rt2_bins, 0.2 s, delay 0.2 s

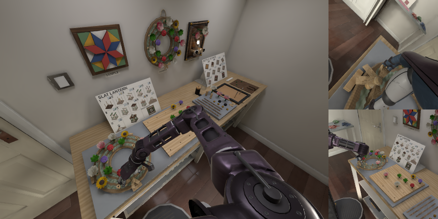R 345 40 72, 0 0 -100, -19 98 0, 79, tips 12 -8 104, 20 86 105, 5 82 106, -8 34 48, -18 34 44. Base. Head -26 44. Camera 125 -38 709, 65 -31 -70, -44 -90 0

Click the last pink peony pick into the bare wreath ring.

0 128 127 143 128 128 128 51 128 133 129 128 120 128 128 121 127 128 128 130 128 128 130 128 128 128 128 128
